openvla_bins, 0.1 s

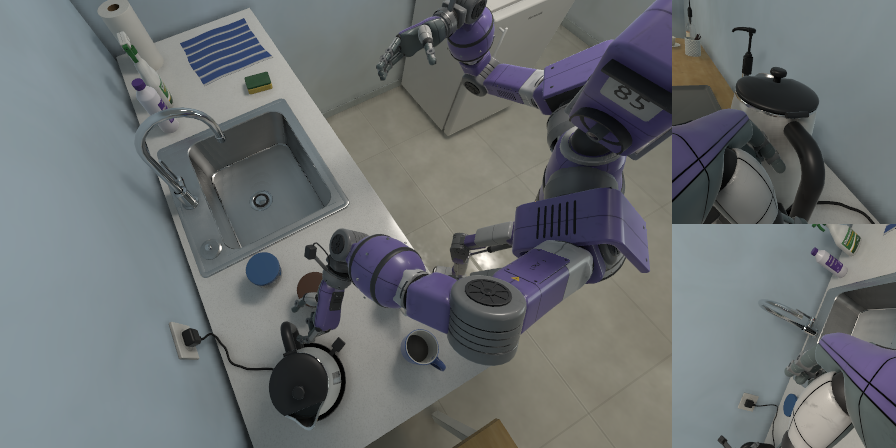R 156 -360 717, -27 90 -35, -89 -9 45, 96, tips 15 -12 123, 21 106 124, 4 106 125, -13 107 122. L -84 224 725, -66 45 60, -23 -88 41, 32, tips 15 -15 124, 15 -79 125, 6 -44 74, -10 -41 66. Camera 917, -4 -41 -91

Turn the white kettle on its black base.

128 128 128 128 128 128 255 128 128 128 128 128 128 128 128 128 128 128 128 128 128 128 128 128 128 86 128 127 128 128 128 128 128 128 128 128 128 128
